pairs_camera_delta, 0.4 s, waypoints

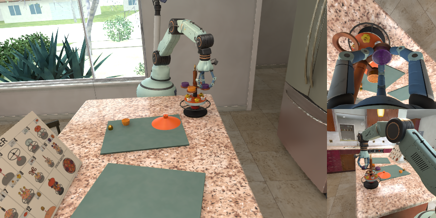R 244 -142 1419, 7 91 42, 11 41 -91, 45, tips 0 -30 146, 27 15 146, -27 15 146. Base. Camera 1590, -6 -91 -42

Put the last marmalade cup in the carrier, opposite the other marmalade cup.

position x=-17 y=-122 z=-56 rotation rx=-0.1 ry=+0.9 rz=+0.3 grip=+14 thumb thumb_x=+0 thumb_y=-7 thumb_z=+0 index index_x=+6 index_y=+4 index_z=+0 middle middle_x=-6 middle_y=+4 middle_z=+0 | base forward=+0 left=+0 turn_left=+0.0
